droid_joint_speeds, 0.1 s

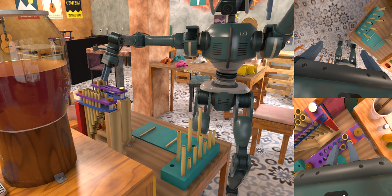R joints 130 89 -123 89 -106 82 46, 424 -616 328, 26 -27 -93, -72 -70 0, 28. L joints 142 15 -124 54 -41 108 -149, 492 162 612, 0 0 -100, 0 -100 0, 110. Torso joints 425. Base. Camera 1423 -69 615, -90 -28 -34, -29 96 -2

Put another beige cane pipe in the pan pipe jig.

[0.05, -0.06, 0.11, 0.00, 0.04, 0.15, -0.04, 0.74, 0.00, 0.00, 0.00, 0.00, 0.00, 0.00, 0.00, 0.00, 0.000, 0.000, 0.000, 0.00]
